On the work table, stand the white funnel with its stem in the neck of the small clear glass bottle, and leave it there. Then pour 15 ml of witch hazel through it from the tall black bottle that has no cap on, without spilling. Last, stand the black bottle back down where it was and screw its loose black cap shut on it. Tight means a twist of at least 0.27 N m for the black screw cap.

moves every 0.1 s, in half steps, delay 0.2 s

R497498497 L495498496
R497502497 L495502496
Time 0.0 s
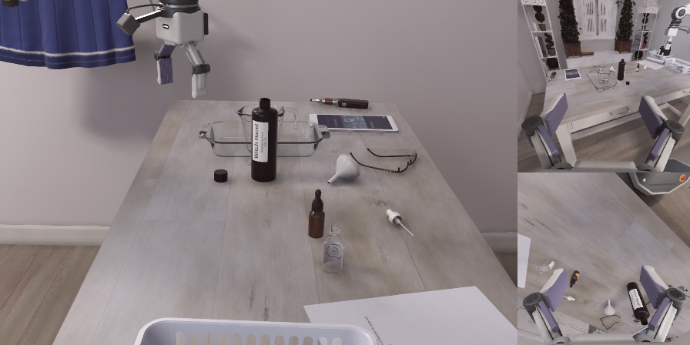C523 R470576507500600500438500578096e428496445 L354559686592507461461502408096e235537675

R498512499e502510504 L495512496e500512500
R500528497e502524504 L496524499e500528500
R500540497e502538504 L496538499e500540500
R498550499e503544503 L497548497e502538501
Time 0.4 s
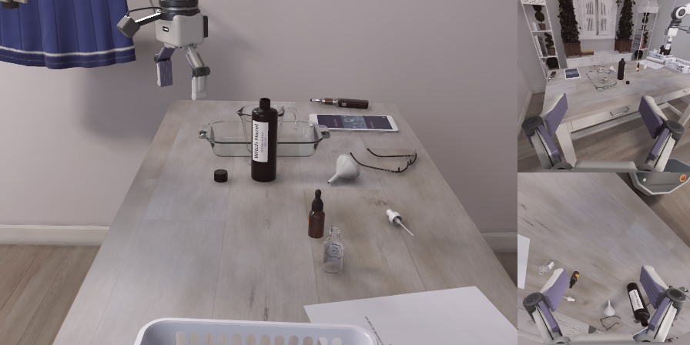C523 R470578507500600500438500578096e428497445 L354561686592507461461502408096e235538675

R497556497e505548504 L497554497e502540501
R497554497e503548503 L497554497e502542501
R498548499e502546504 L497548497e500544500
R498544499e502542504 L495544496e500546500
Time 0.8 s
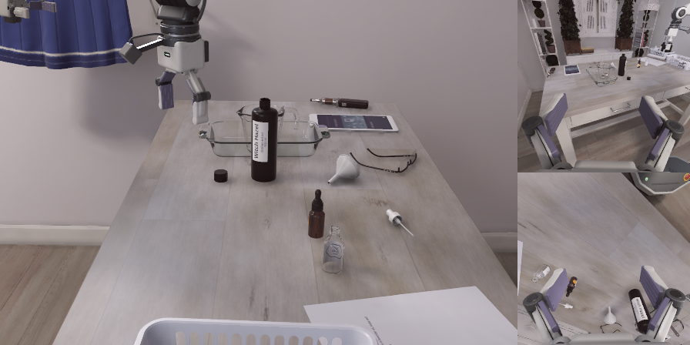C523 R470589507500600500438500578096e428507445 L354572686592507462461502408096e235547675

R497546497e502544504 L497544497e500548500
R497546497e500544503 L497546497e500546500
R498546499e500544503 L497544497e500546500
R498546499e502544504 L497544497e500548500
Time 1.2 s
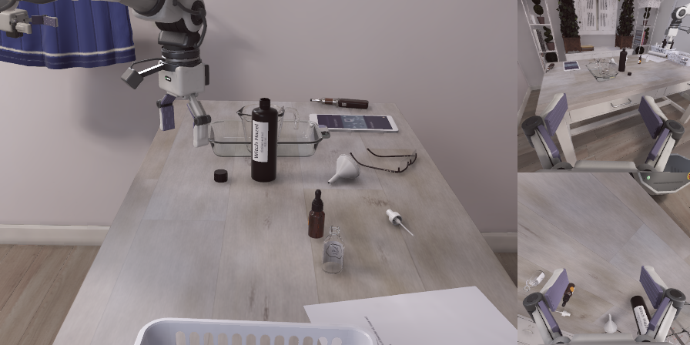C523 R470598507500600500438500578096e428517445 L354582686592507462461502408096e235556675

R498546499e502544504 L496546499e500548500
R497544497e500544503 L496544499e500550500
R498534496e497538503 L497534497e498554499
R500518497e497524503 L497518497e498536499
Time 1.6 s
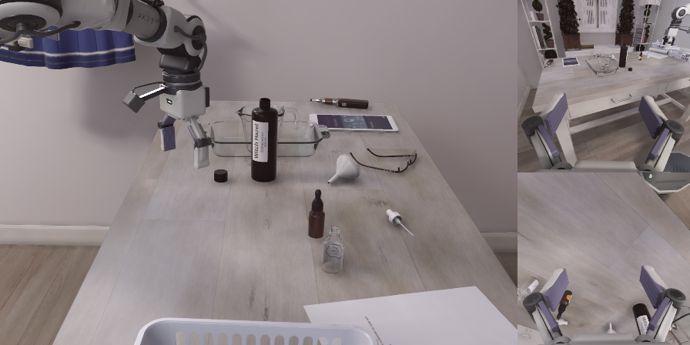C523 R470607507500600500438500578096e428527445 L354590686592507461461502408096e235566675

R498506499 Le500514500
hold
R497500497
L495500496
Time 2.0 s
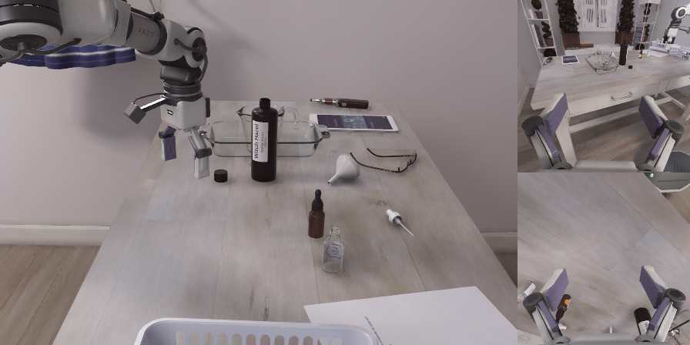C523 R470612507500600500438500578096e428533445 L354595686592507461461502408096e235574675

hold
hold
R503500503501506498500
R509502508503514497481
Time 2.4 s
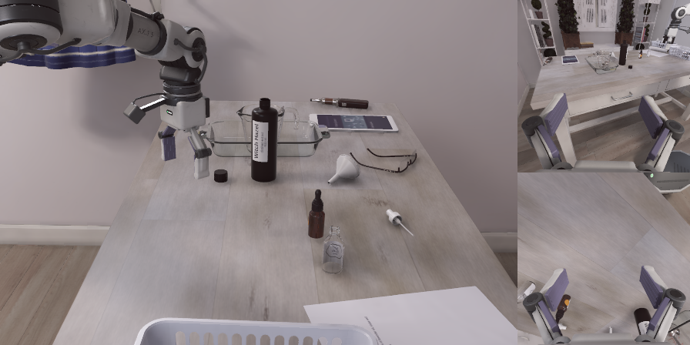C523 R470612507500600500438500578096e428533445 L354595686592507461461502408096e235574675

R521504518505528494500
R533506529509542492500
R546506539513556490500
R555508547516568490500
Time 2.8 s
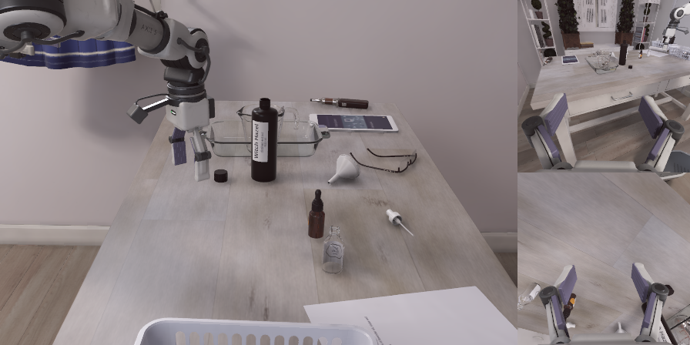C523 R473613509503600502449499586077e428530448 L354595686592507461461502408096e235574675

R561508549519572490500
R561508549522572490500
R559508551525574492500 Le502492501
R559508551526574494500
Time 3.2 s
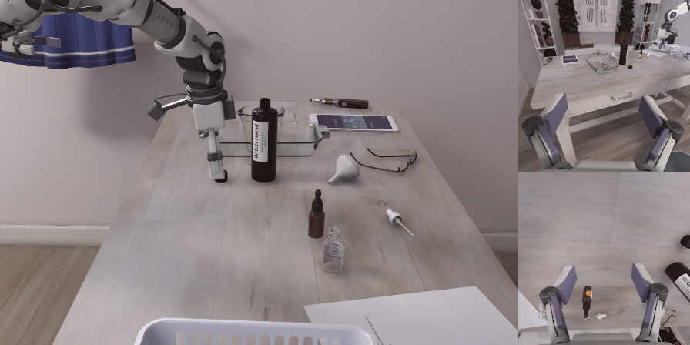C523 R483614518510599509487493599077e432523461 L354595686592507461461502408096e235574675

R559508551528572495500
R559508551529570496500
R561508549533570499500
R561508549534570500500
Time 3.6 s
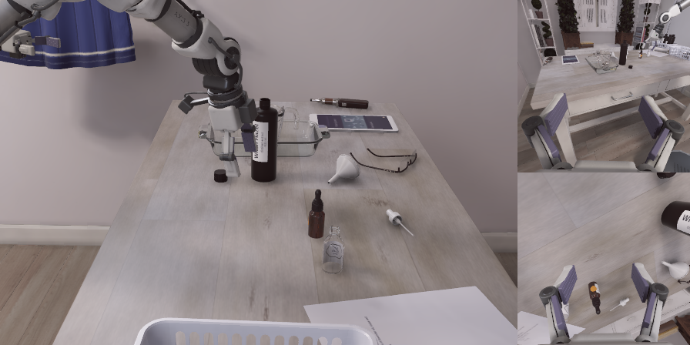C523 R497617530522596518542474587077e436520474 L355596686592507461461502408096e235574675

R561506549536570501500
R559506551536568501500
R561508552539566504500
R559508551540566505500
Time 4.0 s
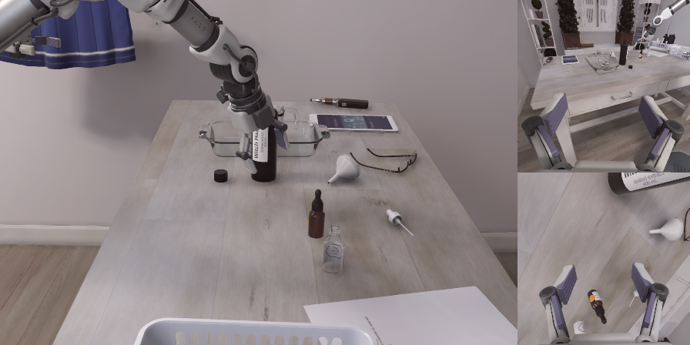C523 R510618540531591526577459549077e440522487 L355596686592507461461502408096e235574675

R561506549543564505500
R561506549544564506500
R561508549546562511500
R558506549548560512500
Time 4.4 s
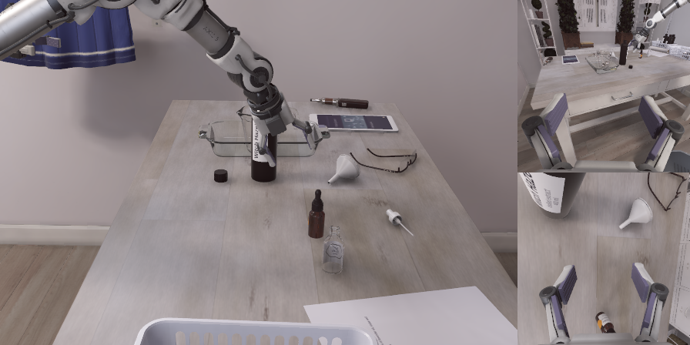C523 R522620551541585534590457498077e445526499 L355596687592507461461502408096e235574675

R559506551549558510500
R559506548549556513500
R559508548546550513500
R559510548543544511500
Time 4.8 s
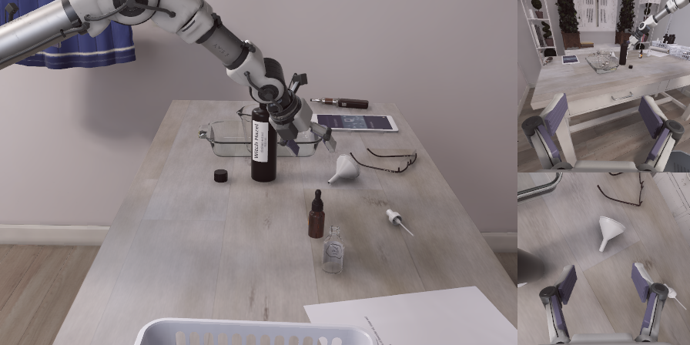C523 R534622562550577541582474449077e448534510 L355596687592507461461502408096e235574675

R553514543533532507500
R547516537522522505500
R535514527511512502500
R521510515506504500500
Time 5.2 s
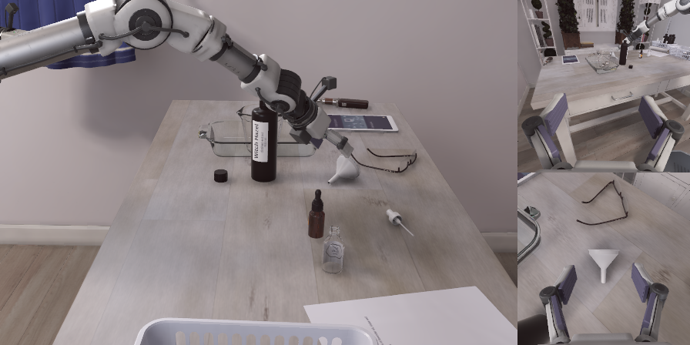C523 R546625572555570545566497425077e452547520 L355596687592507461461502408096e235574675

R509502505
hold
R500498497
hold
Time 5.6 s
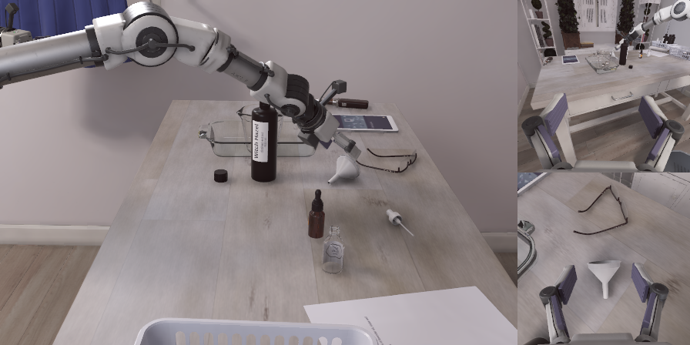C523 R550627575556569546563500422077e453555525 L355596687592507461461502408096e235574675

hold
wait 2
R497498495
R495498493
hold
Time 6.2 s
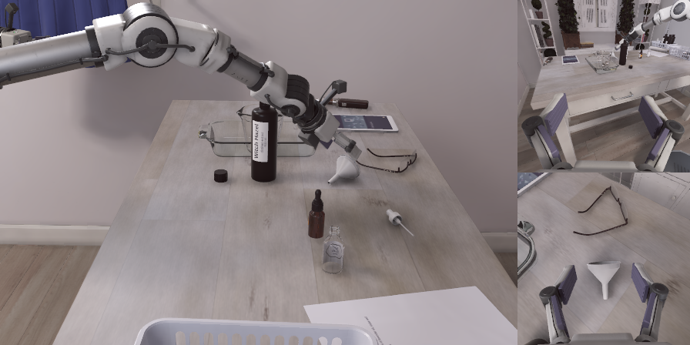C523 R550627575557569546563500422077e453556525 L355596687592507461461502408096e235574675

hold
hold
R502506501503500497500
R506518505507498492500
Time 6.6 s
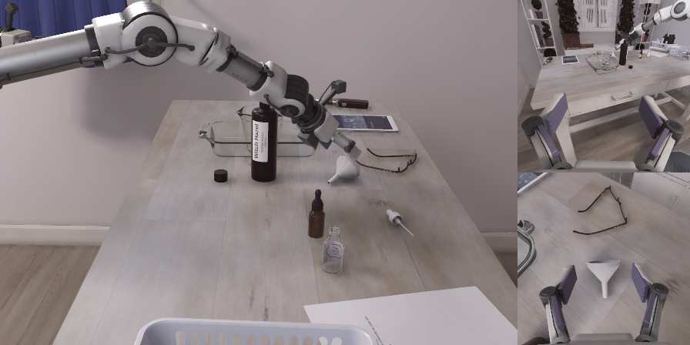C523 R550627575557569546563500422077e453555524 L355596687592507461461502408096e235574675

R512534510510498488500
R518546513513498485500
R520544514510500488500
R516536511507500492500
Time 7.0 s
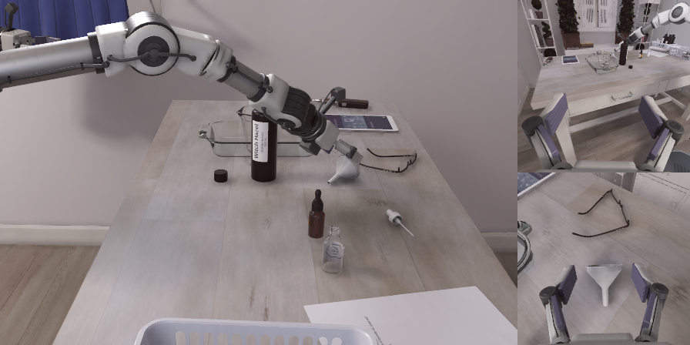C523 R552631576559564549564500423077e453560525 L355596687592507461461502408096e235574675

R511522509504500495500
R503514505
hold
hold
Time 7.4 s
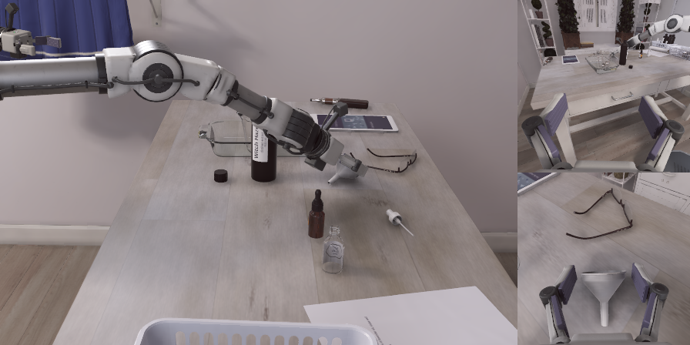C523 R556639579563558552564500423077e454572528 L355596687592507461461502408096e235574675

hold
hold
R497500497500500500481
hold
hold
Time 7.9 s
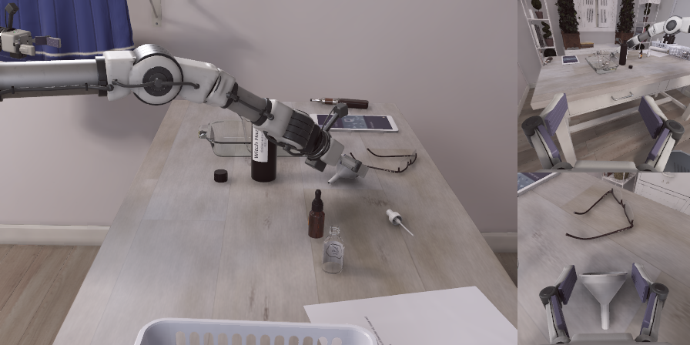C523 R556640580563558552564500423077e454574528 L355596687592507461461502408096e235574675

hold
hold
R495498496500500500494
hold
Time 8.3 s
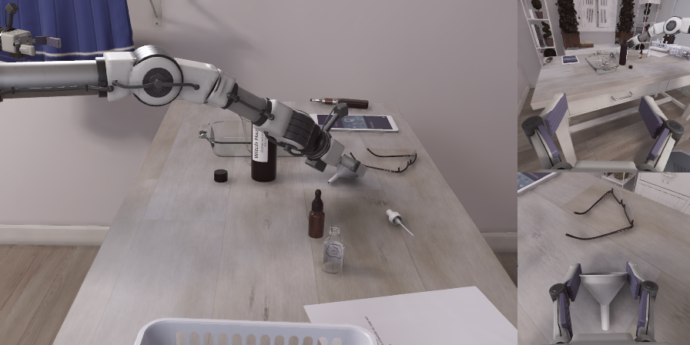C523 R556640580563558552564500423062e454575528 L355596687592507461461502408096e235574675

hold
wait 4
R491492492
R486488485500498500500
R474484472500492500500
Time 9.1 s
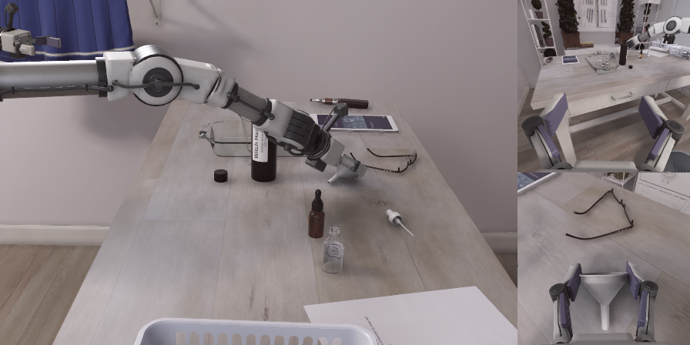C523 R556640580563558552564500423062e454575528 L355596687592507461461502408096e235574675

R460484458500484500500
R444490442500476500500
R432496432502470501500
R431502427502468501500
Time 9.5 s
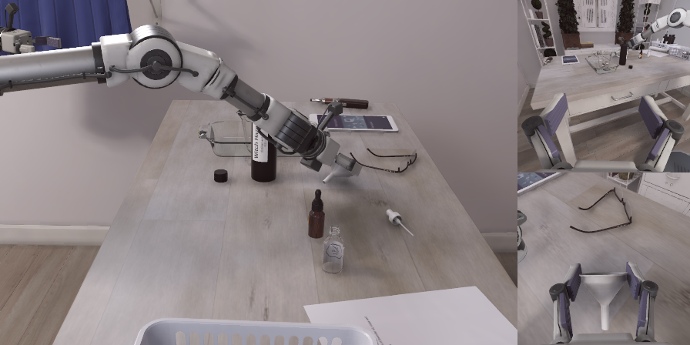C523 R551637574559558556569499428062e455565523 L355596687592507461461502408096e235574675

R435504431502468501500
R448508447500474500500
R462510465499482502500
R477510480
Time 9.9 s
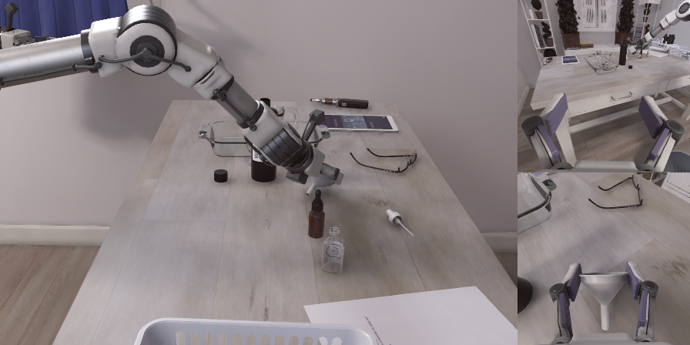C523 R538638560546557568583500444062e456555507 L355595686592507461461502408096e235574675

R491508489502498501515
hold
R497500497500500500500
hold
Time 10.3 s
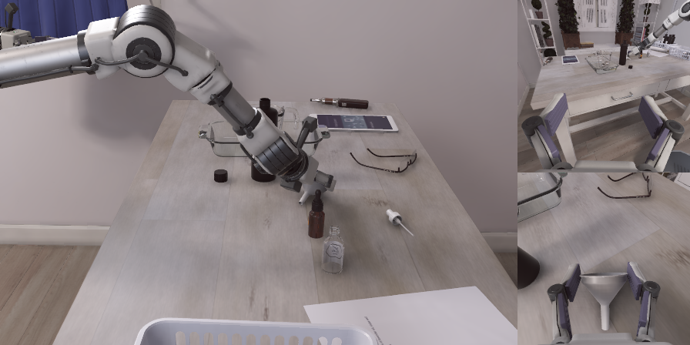C523 R534639557543558570585500448065e456554502 L355596686592507461461502408096e235574675

R498498499499500502500
R498498499489498507500
R497500500478498513500
R497498500467500520500
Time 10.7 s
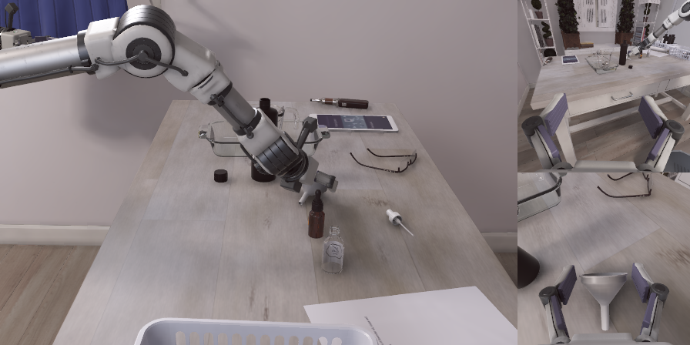C523 R534640556542558570585500448077e456554502 L355596686592507461461502408096e235573675

R497496500458500525500
R500496500453500528500
R500500497448500530500
R501500496454502526500
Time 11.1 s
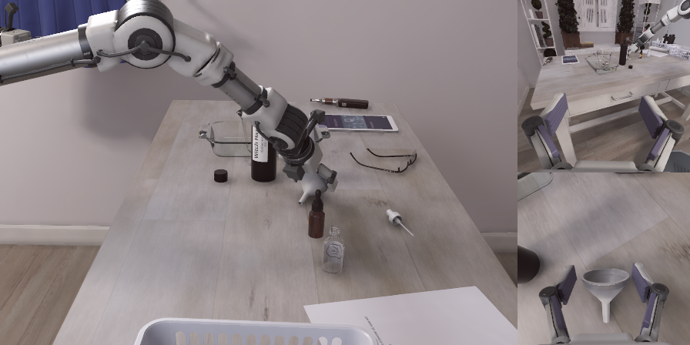C523 R534639557531579553586500449077e455552507 L355596686592507461461502408096e235574675

R500500494463502521500
R495500496480502512500
hold
R497498497499500502500
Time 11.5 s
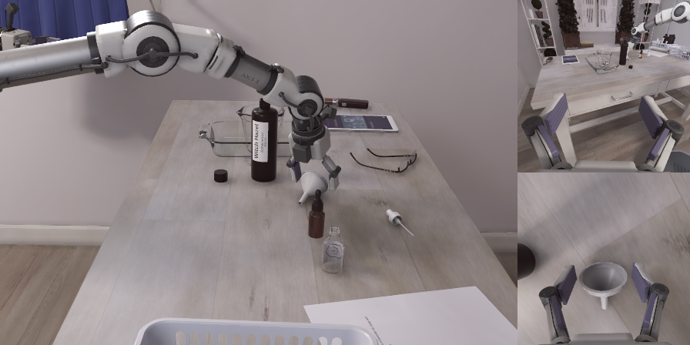C523 R535639557518594530586500449077e455558519 L355596687592507461461502408096e235574675

hold
hold
hold
hold
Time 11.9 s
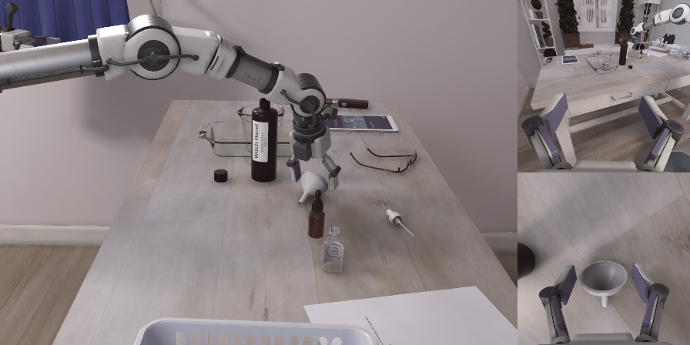C523 R534639557516595526585500448077e455560521 L355596686592507461461502408096e235574675

R497498497500500500481
hold
hold
hold
hold
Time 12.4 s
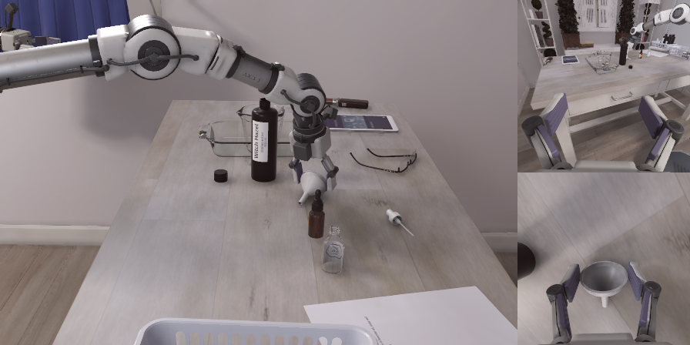C523 R534639557516595526586500448067e455560521 L355596687592507461461502408096e235574675

R497500497500500500494
hold
hold
R497494497
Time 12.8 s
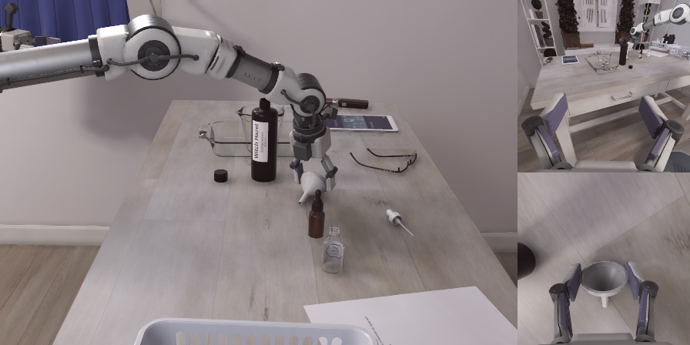C523 R534639557516595526586500448062e455560521 L355596687592507461461502408096e235574675

R497484497
R500470497
R500456494501502498500
R503442484505506494500
R509430471511510491500
